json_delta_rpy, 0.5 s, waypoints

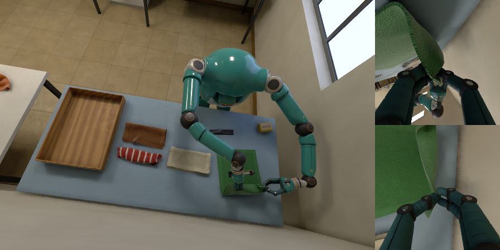R 667 94 139, 44 30 -84, 87 9 49, 0, tips 0 -6 143, 12 6 145, -12 6 145. L 653 273 112, 26 -91 -32, 86 8 50, 0, tips 0 6 143, 12 -7 145, -12 -7 145. Base. Camera 757 -272 1117, -38 4 -92, -13 99 10

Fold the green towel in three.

{"right": {"position": {"x": -21.3, "y": -2.3, "z": -29.8}, "rotation": {"roll": 0.6, "pitch": -4.5, "yaw": 0.0}, "thumb": {"thumb_x": 0.0, "thumb_y": 11.7, "thumb_z": -6.2}, "index": {"index_x": 0.0, "index_y": -9.7, "index_z": -4.4}, "middle": {"middle_x": 0.0, "middle_y": -9.4, "middle_z": -4.5}}, "left": {"position": {"x": -12.3, "y": -1.1, "z": -22.0}, "rotation": {"roll": 10.5, "pitch": -12.1, "yaw": -9.4}, "thumb": {"thumb_x": 0.0, "thumb_y": -15.1, "thumb_z": -8.0}, "index": {"index_x": 0.0, "index_y": 12.5, "index_z": -5.9}, "middle": {"middle_x": 0.0, "middle_y": 12.9, "middle_z": -6.1}}, "base": {"forward": 0.0, "left": -0.4, "turn_left": 0.0}}
